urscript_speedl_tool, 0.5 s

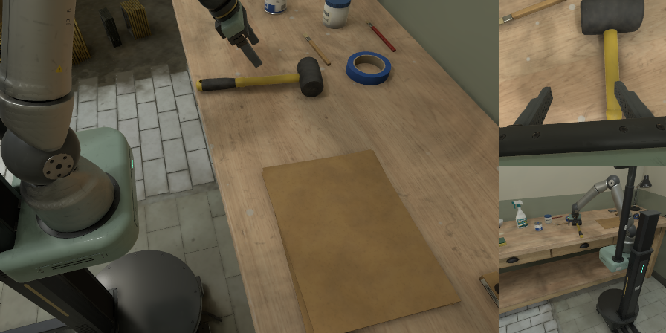R 4 538 798, 50 87 3, 7 0 -100, 85. Base. Camera 1494, -1 78 62, 100 2 0

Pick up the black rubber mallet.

speedl(in_tool([-0.009, 0.065, 0.104, -0.04, 0.00, 0.07]), a=5)
rq_move(58)
set_base([0.000, 0.000, 0.000])
